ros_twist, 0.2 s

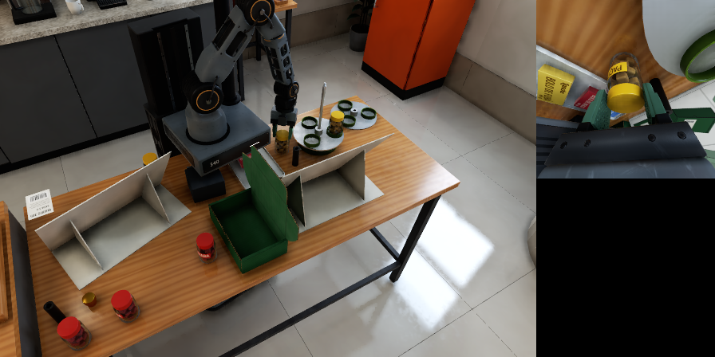R 149 274 892, 14 -16 -98, 74 68 0, 50. Base. Camera 1053 -457 1864, -55 41 -73, 59 81 0

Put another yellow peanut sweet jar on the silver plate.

twist: {linear: {x: 0.000, y: 0.000, z: 0.000}, angular: {x: 0.02, y: -0.02, z: 0.00}}
gripper: {position: 0.041}
cmd_vel: {linear: {x: 0.000, y: 0.000}, angular: {z: 0.00}}
